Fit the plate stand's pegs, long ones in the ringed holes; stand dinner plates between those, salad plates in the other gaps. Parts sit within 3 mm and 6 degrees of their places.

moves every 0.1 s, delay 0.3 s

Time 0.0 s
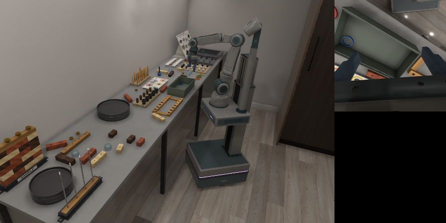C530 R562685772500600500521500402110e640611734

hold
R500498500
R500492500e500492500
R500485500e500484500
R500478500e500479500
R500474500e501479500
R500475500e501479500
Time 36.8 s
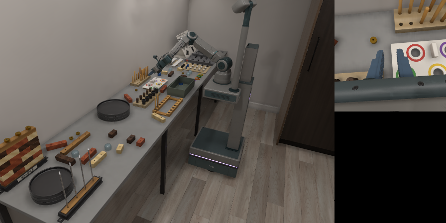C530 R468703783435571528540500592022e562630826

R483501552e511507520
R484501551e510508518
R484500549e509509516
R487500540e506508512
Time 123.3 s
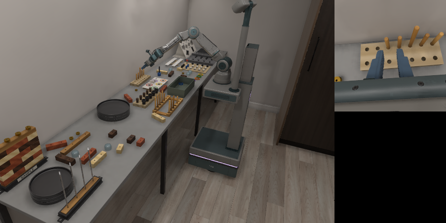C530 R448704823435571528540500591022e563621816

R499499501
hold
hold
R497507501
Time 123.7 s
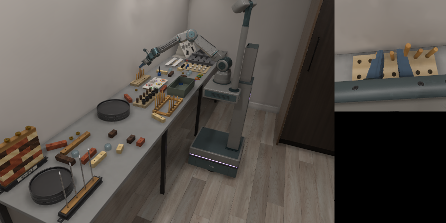C530 R444704829435571528540500592022e562624818

R494517503
R490529505
R488534505
R488533504
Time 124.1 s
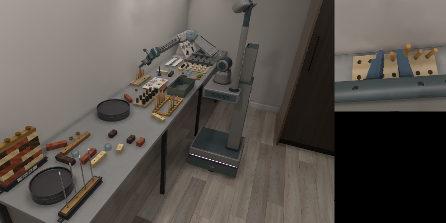C530 R443705829435570528540500592022e560626818

R489529505
R491523504
R493519503
R496511502
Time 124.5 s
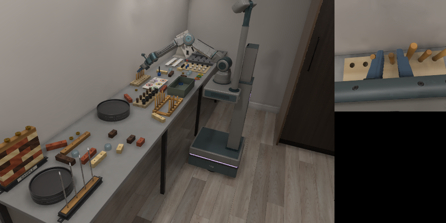C530 R439719832435571528540500591022e554637817

R499504501
hold
R500500500500500500478
hold
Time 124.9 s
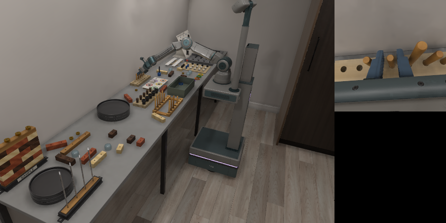C530 R436726833435571528540500592022e552642817

hold
hold
hold
hold
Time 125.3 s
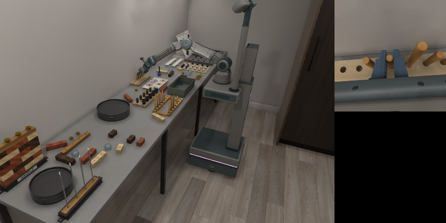C530 R436726833435570528540500592011e552642817

R501485500
R501468500e508486507
R501453500
R501448500
R504445495
R510447488
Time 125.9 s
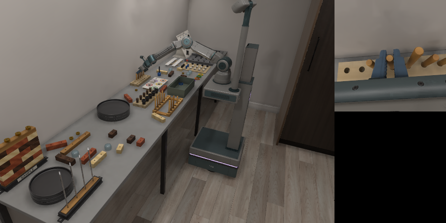C530 R436717833435570529540500591011e555637819

R520457477
R528470468
R534484461e522463485
R536494459
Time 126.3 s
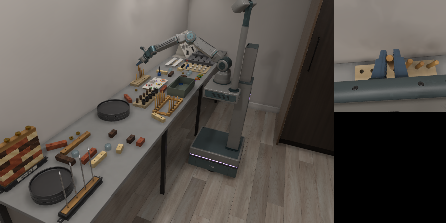C530 R439695829435570529540500591011e562623817

R537500458500500499500
R538501457
R538500457
R538500458
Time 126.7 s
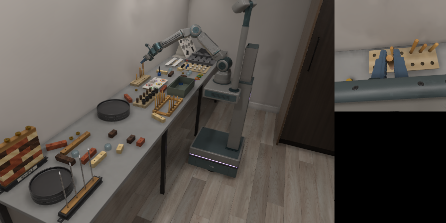C530 R453689813435570528540500592011e570608809

R537501458e516482481
R537501457500500500500e515484482
R537500457e515485481
R538500457e515487481
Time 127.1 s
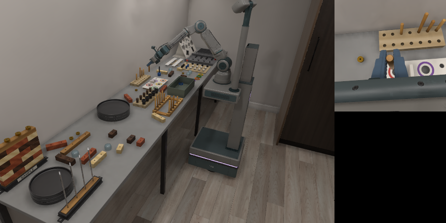C530 R468689794435571528540500592011e578599799

R538500458
R537500458
R537500457
R538501457
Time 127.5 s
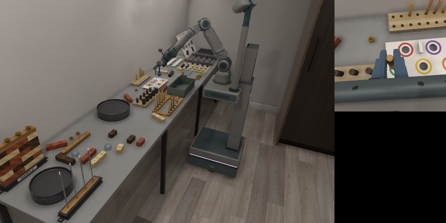C530 R484689775435570528540500592011e584593791

R538501458
R537500458
R538500457
R537500457
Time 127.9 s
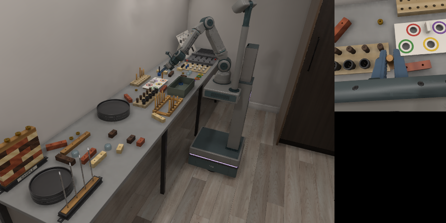C530 R499689757435570528540500592011e588590782

R537500458e500501483
R537502458e496503482
R536509460e490507479
R533519462
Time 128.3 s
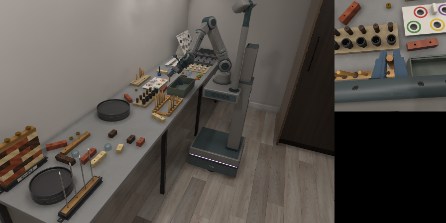C530 R514689738435570528540500592011e590589774

R525533471
R516545481
R508548490
R503544497
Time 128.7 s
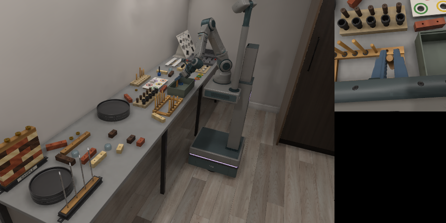C530 R528695721435571528540500592011e583594764

R501536500
R500527501
R500515500
R500505500
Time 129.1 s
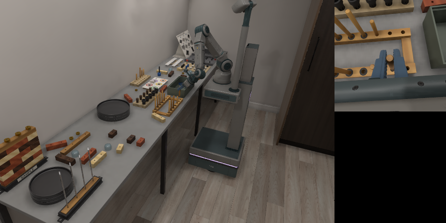C530 R532714717435571529540500591011e571605755

hold
hold
R499501500
R499502499
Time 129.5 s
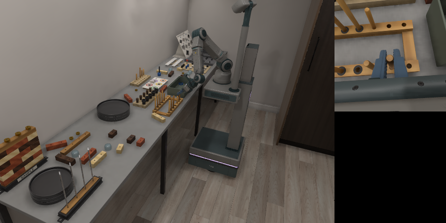C530 R532719717435571529540500591011e569608754

R499504499
R500505500
R500506501
R500506501e494506500
R500506500
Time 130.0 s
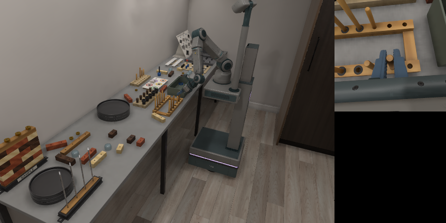C530 R531721717435571529540500592011e568609753

R500506500
R500505500
R500505500
R500506500
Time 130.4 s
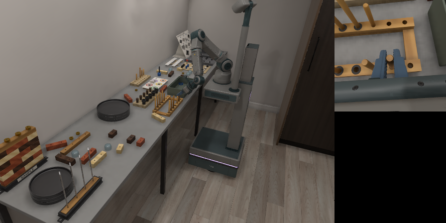C530 R531723717435571529540500591011e566611753

R500506500
R500506500
hold
R500500500
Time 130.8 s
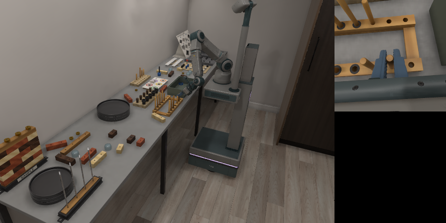C530 R531726717435571529540500592011e565613752

hold
hold
hold
hold
